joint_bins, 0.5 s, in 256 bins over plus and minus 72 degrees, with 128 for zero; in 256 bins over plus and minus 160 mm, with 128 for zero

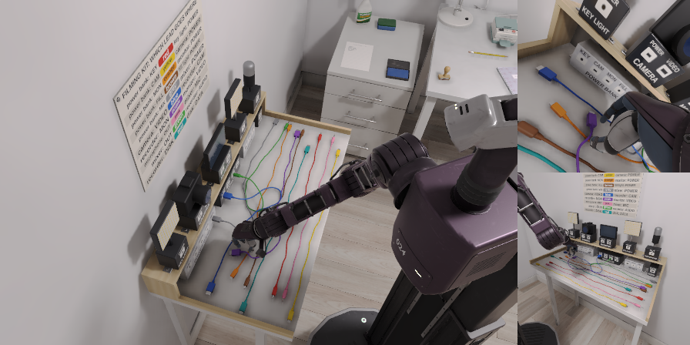R joints -16 30 -1 100 -2 -63 61, 352 -362 830, -3 2 -100, 69 -72 -4, 15, tips 12 20 105, 13 58 105, 6 37 62, -8 33 56, -18 33 50. Torso joints 824. Base. Camera 555 289 2048, -22 -58 -78, -93 36 0

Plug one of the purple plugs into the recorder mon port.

125 152 111 130 142 151 94 47 128 128 128 128 128 128 128 128 128 128 128 128 128 128 128 128 128 128 128
